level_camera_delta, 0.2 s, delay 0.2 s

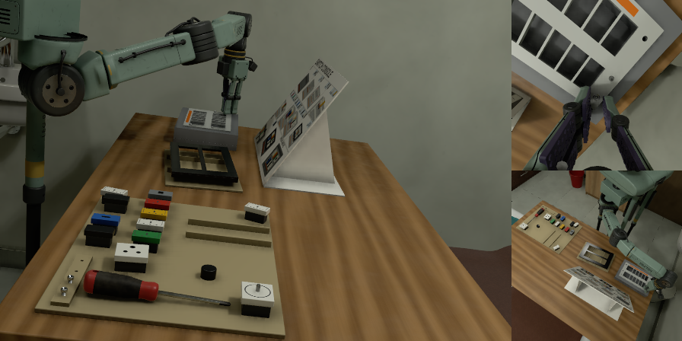R -30 384 1862, 0 100 0, -63 0 78, 15. Base. Camera 454, 4 29 96, 99 -14 0

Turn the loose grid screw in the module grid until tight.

R495501502500398500500 B500500500
